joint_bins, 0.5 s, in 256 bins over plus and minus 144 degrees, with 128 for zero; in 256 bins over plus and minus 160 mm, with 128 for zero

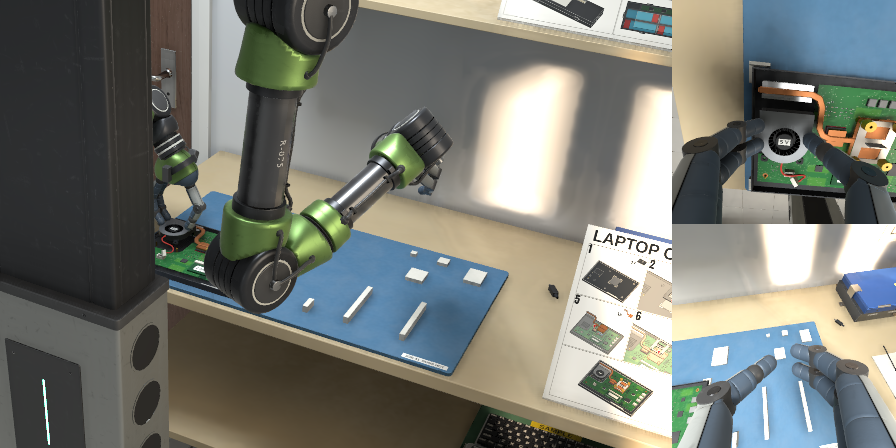R joints 24 -14 131 51 -88 64, 493 -277 1121, 73 -8 -68, -8 -100 3, 15, tips 0 -17 146, 12 16 146, -12 15 147. L joints 8 3 90 39 -98 86, 479 211 910, -1 1 -100, 1 -100 -1, 41, tips 0 29 145, 12 -29 147, -12 -29 147. Torso joints 785. Base. Camera -997 -737 1854, 82 33 -47, 41 -91 7

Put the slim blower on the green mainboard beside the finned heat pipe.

128 128 128 128 128 128 31 128 128 128 128 128 128 128 128 128 128 129 127 128 129 127 53 128 128 128 128 128 128 128 128 128 128 128 128 128
